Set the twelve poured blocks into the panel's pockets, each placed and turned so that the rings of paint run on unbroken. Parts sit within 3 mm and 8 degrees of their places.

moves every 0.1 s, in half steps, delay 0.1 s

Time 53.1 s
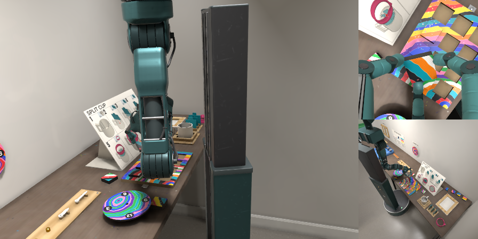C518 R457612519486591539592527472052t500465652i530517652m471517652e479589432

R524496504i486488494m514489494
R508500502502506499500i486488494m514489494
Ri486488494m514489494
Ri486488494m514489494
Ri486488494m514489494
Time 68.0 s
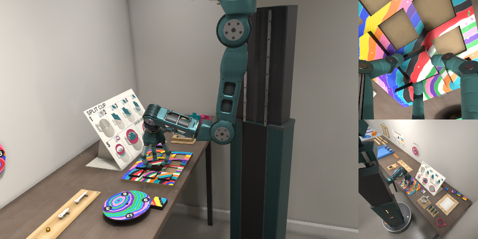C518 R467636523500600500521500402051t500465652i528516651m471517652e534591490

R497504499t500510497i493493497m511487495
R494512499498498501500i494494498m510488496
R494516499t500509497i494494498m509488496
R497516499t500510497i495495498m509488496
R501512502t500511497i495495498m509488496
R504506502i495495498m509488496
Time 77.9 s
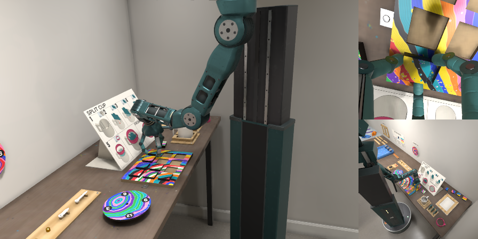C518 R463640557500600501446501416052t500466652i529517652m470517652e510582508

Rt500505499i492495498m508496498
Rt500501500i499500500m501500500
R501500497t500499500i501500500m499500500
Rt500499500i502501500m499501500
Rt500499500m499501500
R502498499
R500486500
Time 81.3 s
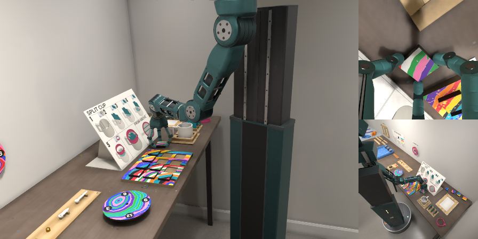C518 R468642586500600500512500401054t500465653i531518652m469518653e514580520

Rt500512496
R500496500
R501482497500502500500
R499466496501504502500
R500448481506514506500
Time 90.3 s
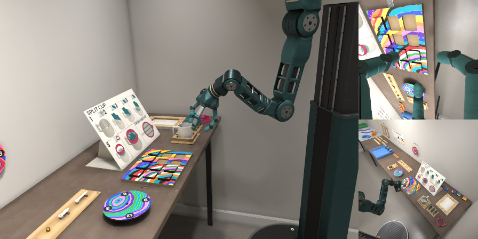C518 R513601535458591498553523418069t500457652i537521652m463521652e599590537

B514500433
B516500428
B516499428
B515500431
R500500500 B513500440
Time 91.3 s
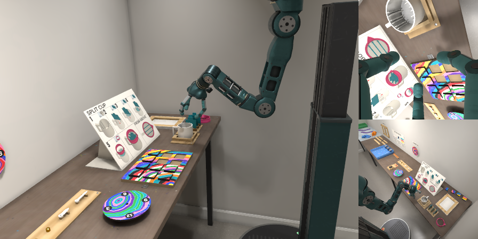C518 R506602582460591513519522404069t500457652i537521652m463521652e587590551

B525500479
R493504504 B535499467
B544498457
B552498451
R499502503 B559497446
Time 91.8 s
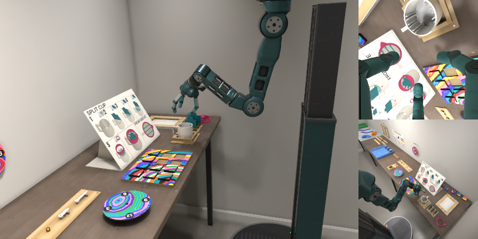C518 R495601595461591516512523403069t500457652i537521652m463521652e574590558

B563496441
B566496438
B569495438
B569495438
B567495441
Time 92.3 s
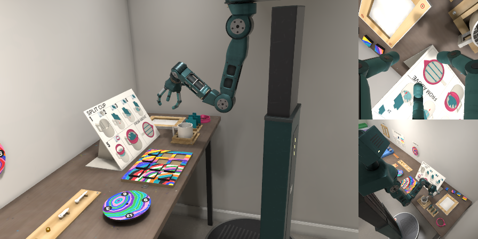C518 R477601632465591524492523403069t500457652i537521652m463521652e546590580

B564496446
B560496450
B554496455
B547497461
B538498471
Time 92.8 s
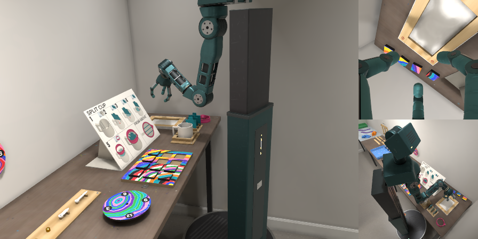C518 R466602672471591530472522407069t500457652i537521652m463521652e524590606

B528498479
B518498486
R503496493
hold
hold
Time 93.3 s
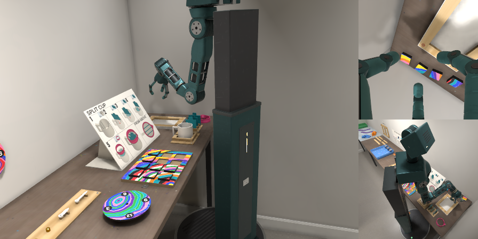C518 R463602687473591532465522409069t500457652i537521652m463521652e516590618

hold
hold
hold
hold
hold
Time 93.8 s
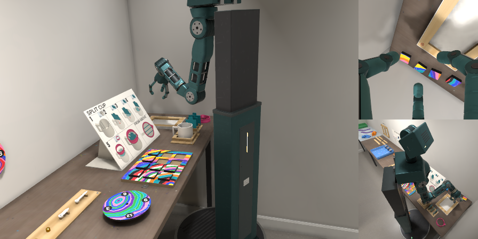C518 R464602687473591533465522409069t500457652i537521652m463521652e516590618

hold
R484508508499498498500 B500500500
R464518521498494497500
R442530536497490495500
R427540545495488492500
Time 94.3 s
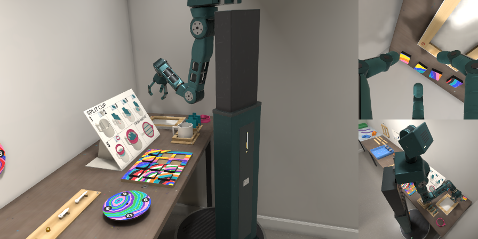C518 R460603689474591531467522408069t500457652i537521652m463521652e514589620

R412546553498484494500
R402548559506482501500
R405540562524482515500
R413532561537480528500
R435534554527484535500
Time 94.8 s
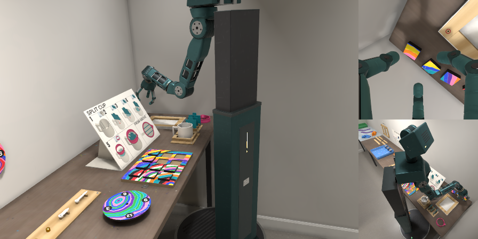C518 R437615704470590532480527406069t500457652i537521652m463521652e501584629

R459542546502492537500
R476550530469506540500
R487554513443516540500
R491552504433522537500
R496546501436522530500
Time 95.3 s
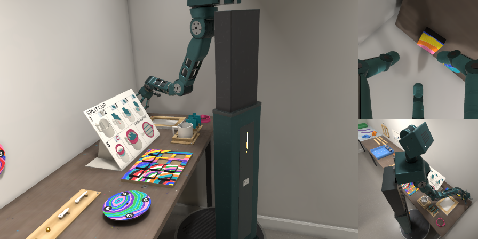C518 R425628713440577520471502404069t500457652i537521652m463521652e500580638

R498532501449518521500
R501520502464514514500
R502510499480508506500
hold
hold
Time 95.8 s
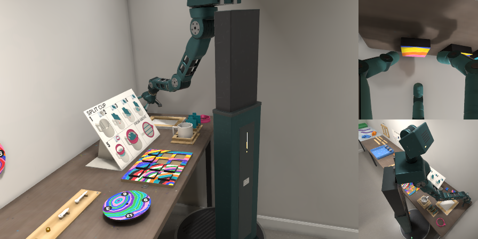C518 R424634713430572502462465415069t500457652i537521652m463521652e498576645

R500500500
R498502501
R494506509502498499500
R489512512
R492516510
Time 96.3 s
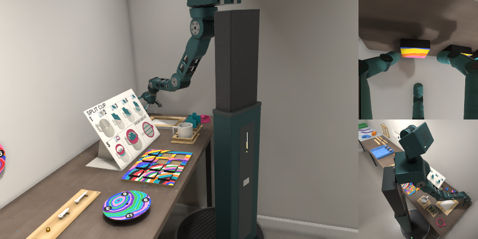C518 R424635713431572502462465414069t500457652i537521652m463521652e498575646

R497518502t500502500i499499500m501499500
R500516500t500503500i496498500m504498500
R500516500t500501500i499499500m502499500
R500512500t500506500i496498500m504498500
R500506500t500504500i496498500m504498500
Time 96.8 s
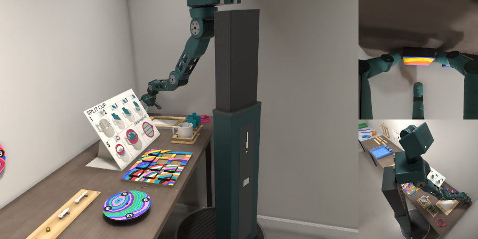C518 R423639714431572502462466414064t500459652i535520652m465520652e495573649

hold
Rt500504500i496498500m504498500
Ri496498500m504498500
Rt500499500i499500500m501500500
Rt500504499i493496498m506497498
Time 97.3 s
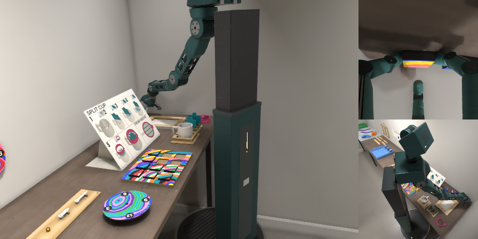C518 R423640714431572502462466414055t500464652i531518652m470517652e495572649

Rt500509497i487492495m512493495
R500498500t500513496i483490494m515491494
R500486500502500499500i485491495
R502472499504502495500t500514496i484491495m507496498
R510462493513508484500
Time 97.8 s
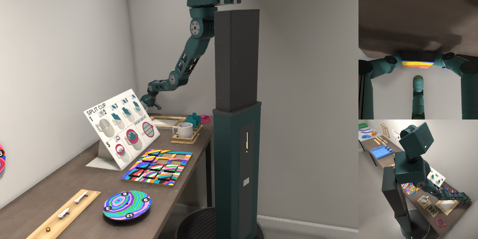C518 R422639714431572502462466414042t500465652i529517651m484509647e496573649

R520454490523518473500
R528446489532534469500t500513497m500500501
R532444491537548473500t500512497i486491495m498501501
R521466489522556493500t500510498i487492496m497502502
R505496482502558518500t500509498i489493497m495503502
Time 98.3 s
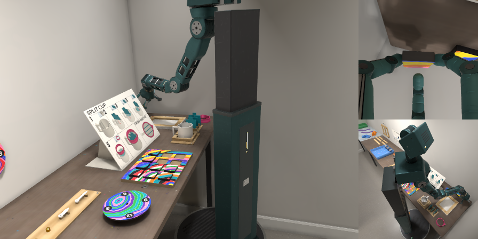C518 R429627713452581533438495422040t500465652i529517652m486508647e496579637

R512532468489548534500t500508498i490494497m495503502
R524554453485534539500t500507498i492495498m495503502
R521556460483520533500i492495498
R510544475482510524500i492495498
R503532491i491494497
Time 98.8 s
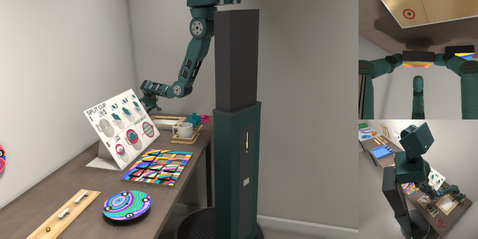C518 R433634705448572546417472451045t500465652i530517652m480512650e500583629

R499524498495500503500i491494497
R498516501
R500510500t500508498i491494497m501500500
Ri491494497
Ri490494497
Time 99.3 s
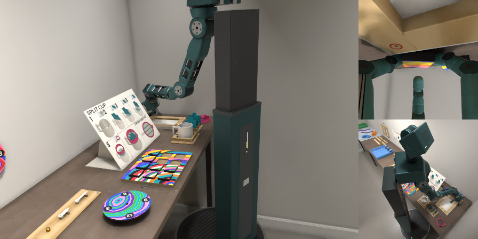C518 R433640704445572543418465454046t500465652i530517652m479512650e501584629

Ri491494497
R498500501
Rt500505499i493496498
Rt500502500i498498500
Rt500499500i501500500m499500500
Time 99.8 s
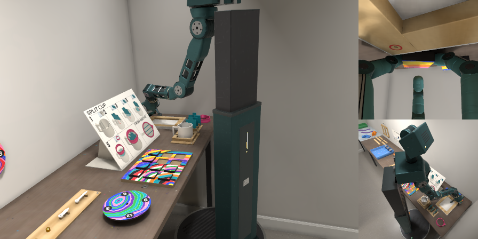C518 R433640704445572543418465454045t500465652i530517652m480512650e501584630

Rt500499500i501501500m499501500
Rt500498499i501501499m498501500
R500500500t500497500i502501500m497502500
Rt500494500i504503500m492504501
Rt500490500i507504500m486508502
Rt500489500i504503500m487508502
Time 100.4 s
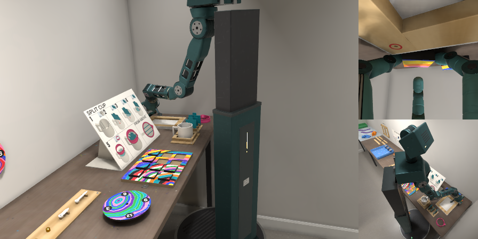C518 R433640703445572543418465454052t500462652i533519653m477513650e501584630

Rt500490500
Rt500492501m495503501
hold
Rt500494501
hold
R503504501
R503500501
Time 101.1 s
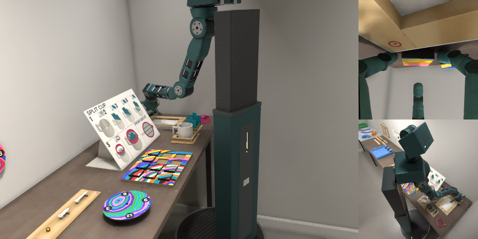C518 R433639703445572543418465454071t500454652i537522653m463521653e501584630

R501494502
R500480500498504501500
R498464501496510505500t500500501
R498456501489528512500t500505500
R498452501477548520500t500507500
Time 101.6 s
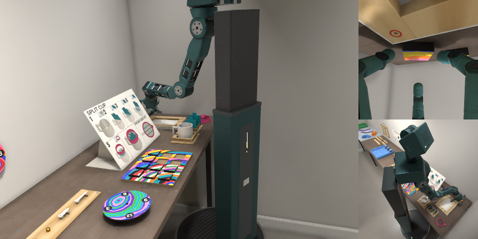C518 R433635703446572544417464457074t500449653i537522653m463521653e501584629

R497456499465560527500
R497460499459566532500
R500466500456566536500
R500470500455566537500
R500474500455566537500
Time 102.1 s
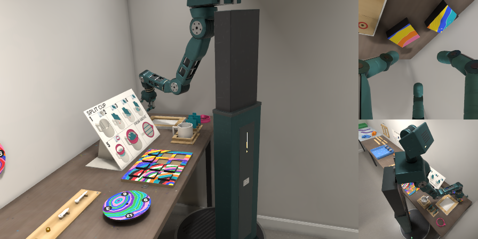C518 R433624703453573549423439518070t500456653i537522653m463521653e496580636

R501474502455566534500
R505478504456566531500
R508484509454568528500
R514492515454570525500
R521498517454570521500
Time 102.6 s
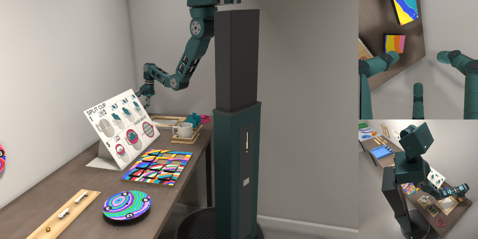C518 R434618704459580545474443578070t500456653i537522653m463521653e496576644

R521500517454572518500
R519500514457574514500
R513500508460576512500
R508500502462576511500
R501504494463578510500
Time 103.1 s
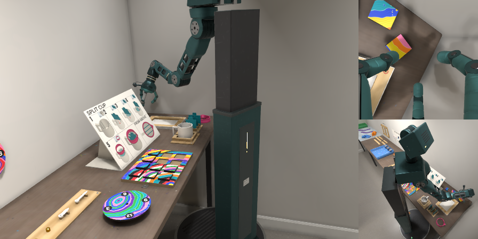C518 R439618708473590533541479589070t500456653i537522653m463521653e499573651

R497508492466578506500
R495512492466578503500
R492518491467578500500
R486528493467580498500
R480538494469580496500
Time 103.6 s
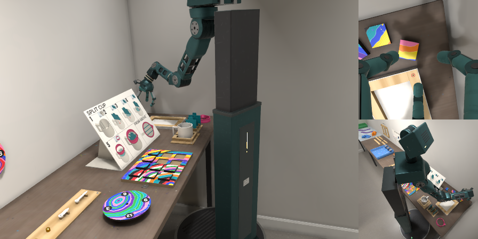C518 R439621706488598516591505541070t500456653i537522653m463521653e499574650

R473550496476574496500
R473556496484564494500
R478550495490546492500
R483538497497528492500
R492524498
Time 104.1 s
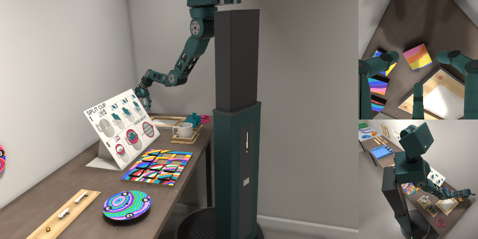C518 R433634704498600500598502480070t500456653i537522653m463521653e494571650

hold
hold
R502500499500500500500
hold
R500502500
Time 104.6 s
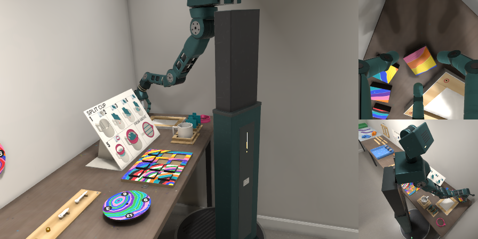C518 R432637704500600500597500474070t500456653i537522653m463521653e492570650

R502512499
R502522499500498500500t500501500i499500500m501500500
R503524498t500505499i495497499m505497499
R501518502t500503500i498499500m502499500
R500512500t500507500i494497500m506496500
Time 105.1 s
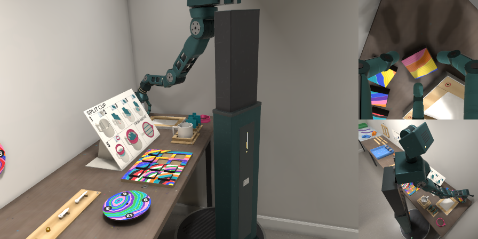C518 R432640703500600500597500475068t500457653i536521652m464521653e492570650

R500506500t500511500i491495500m509495500
Rt500503499i497498499m503498499
Rt500506498i491495497m509495497
Rt500511496i487492495m515491494
Rt500513496i485491495m517490494
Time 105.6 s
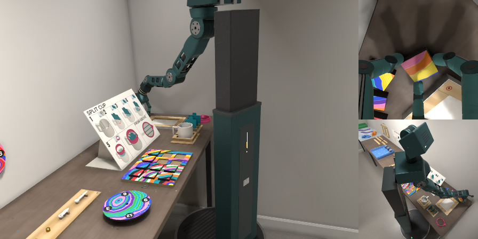C518 R432642704500600500597500475053t500464652i529517651m470517652e491569651

Rt500513496
Ri488493496
R500496500
R500484500
R501470497501502502500
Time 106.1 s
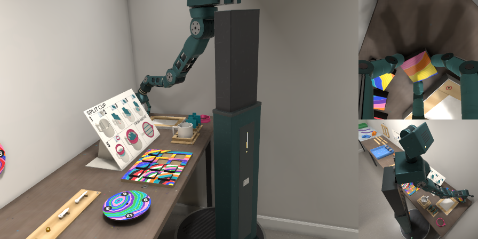C518 R432641704500600500597500475050t500465652i527516651m471517652e492570650

R500456488503508505500
R497446478507514510500m515490494
R491432465511520517500m515490494
R487418454515520523500i489493496m515490494
R478406445518516527500m514490494
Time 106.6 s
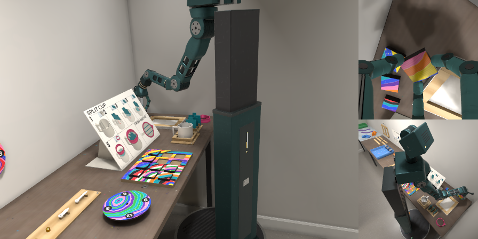C518 R431627698490599507593512465050t500465652i528516651m471517652e497577642

R471398438516510528500i489493496m514489494
R462394431516502525500i489493496m514489494
R459396426517494522500i489493496m514489495
R455398420514488517500i489493496m514489495
R456402414510482512500i489493496m514489494
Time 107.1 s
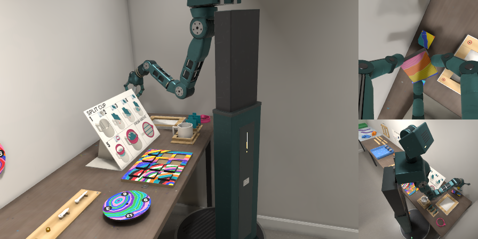C518 R422600681468592522586538466050t500465652i528516651m471517652e502584628

R465406406508476509500i489493496m514489494
R476414398505472504500i489493496m514488494
R489424392500468500500i489493496m514488494
R501430385499464498500i489493496m514488494
R512442380499460498500i489493496m514488494
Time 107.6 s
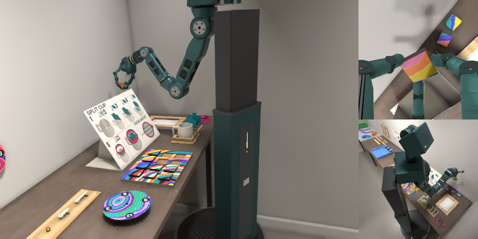C518 R415576653458589518589544489050t500465652i528516651m471517652e495583623

R520452377498456497500i489493496m513488494
R525466374499452496500i489493496m513488494
R528478372501448497500i489493496m513488494
R532492369504444495500i489493496m513487494
R535506372507442493500i489493496m513487494
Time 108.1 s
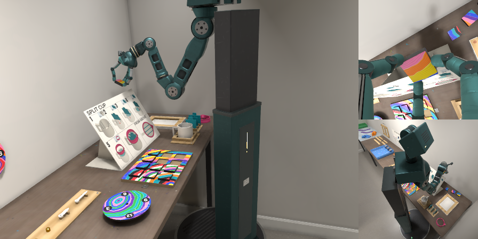C518 R421566619456590501586542528050t500465652i528516651m471517651e490581618

R539522374512438492500i489493496m513487494
R542534377517436493500i489493496m513487494
R547544386522434493500i490493496m513487494
R554552393523432495500i490493496m513487494
R562560402521432499500i490493496m513487494
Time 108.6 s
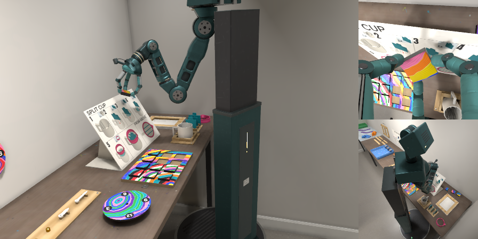C518 R433574587464593493558529576050t500465652i528516651m471517651e494584607

R571566411518434502500i490493496m513487494
R581568419514436503500i490493497m513487495
R587568424510440501500t500513496i490493497m513487495
R591572431507448496500i490493497m513486494
R591578438503456491500i490493496m513486494
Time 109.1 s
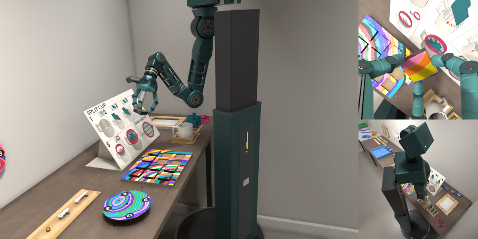C518 R456594562470594486501515599050t500465652i528516651m471517652e517590603

R591584445505466485500i490493496m513486494
R589590454506474480500i490493496m513486494
R586596463509484477500i491493497m513486494
R581600471512490475500i491493497m513486494
R577598478516494477500i491493497m513486494
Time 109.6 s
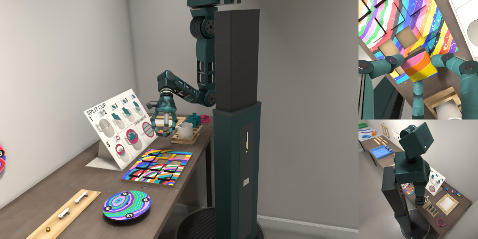C518 R478616551487598488482509598050t500465652i528516651m471517652e530591608

R567590485515496483500i491493497m513486494
R549570492511496488500i491493497m513486494
R534548494509498492500i491493497m513486494
R518524498i491493497m513485494
Ri491493497m513485494
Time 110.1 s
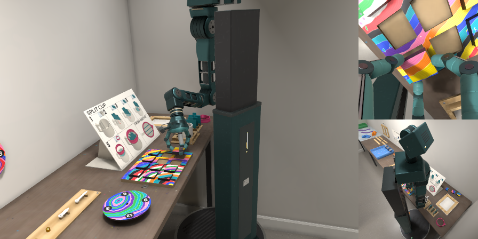C518 R493635548500600500480500598050t500465652i528516652m471517652e534591612

R500500500t500514496i491493497m513485494
Ri491493497m513485494
R500502500t500511497i492494497m511486495
R500508500t500510497i494495498m510487495
R501516497500498500500t500509497i495495498m509488496
R501516497i496496498m509488496
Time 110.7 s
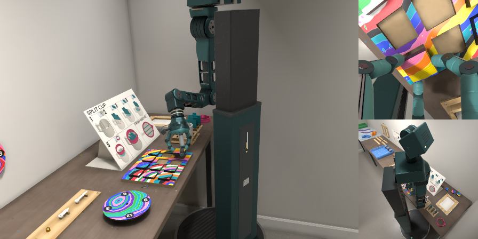C518 R493636548500600500480500598051t500465652i528516652m471517652e534591613

R501512497i496496498m508489496
R501508497t499511497i496495499m510488496
R502504496i494495498m511487495
R502504496t499512496i493494498m512487495
R501506497t499511497i494494498m510487496
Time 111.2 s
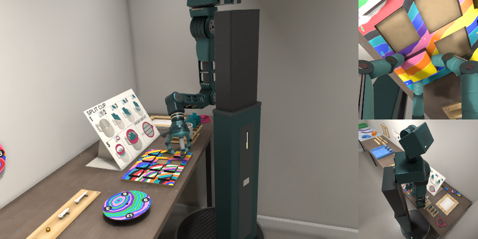C518 R493639548500600500479500598051t500466652i528516652m470517652e534591613

Rt499510497i494495498m510488496
Rt499509497i495495498m510488495
Ri495495498m509488496
Rt499510497i495495498m509488496
Rt500508498i496496499m508492497
R501500497t500503499i499499499m503497499
Rt500499500i501500500m499500500
R501498497t500499500i501501500
Rt500498500i501501500m499501500
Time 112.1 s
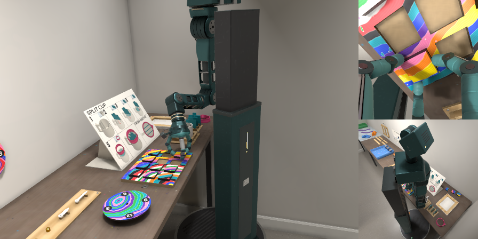C518 R493640547500600500479500598053t500465652i529517651m469518652e534591613

R502498499
R500494500
R499478503
R495458508494500502500t500498500i502501500m498501500
R485436524483498507500t500495500i506504500m496503500
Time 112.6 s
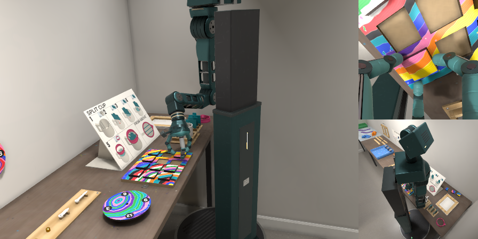C518 R494638547500600500479500598056t500463652i530517652m468519652e534591613

R474424544475494516500t500495501i507504501
R462426563478486531500t500496501m496502501
R454438576485476546500
R449460579505464554500t500499500
R449482576524456558500
